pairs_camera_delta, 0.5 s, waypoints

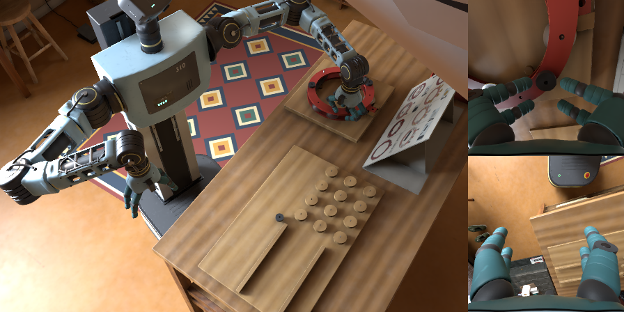R -228 110 1217, 7 58 81, 78 -54 32, 112, tips 19 -66 131, 19 66 131, -19 66 131, -19 -66 131. L 387 -145 1543, 7 57 82, 65 60 -47, 34, tips 19 25 109, 19 -25 109, -19 -24 109, -19 24 109. Base. Camera 1248, -7 -58 -81

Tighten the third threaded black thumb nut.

R: position x=+0 y=+0 z=+0 rotation rx=+0.0 ry=+0.1 rz=-0.1 thumb thumb_x=+0 thumb_y=+0 thumb_z=+0 ring ring_x=+0 ring_y=+0 ring_z=+0 | L: position x=+17 y=+3 z=-7 rotation rx=-4.4 ry=-33.5 rz=-47.4 grip=-1 thumb thumb_x=+0 thumb_y=+1 thumb_z=+1 index index_x=+0 index_y=+0 index_z=+0 middle middle_x=+0 middle_y=-1 middle_z=+0 ring ring_x=+0 ring_y=+1 ring_z=+0 | base forward=+0 left=+0 turn_left=+0.0
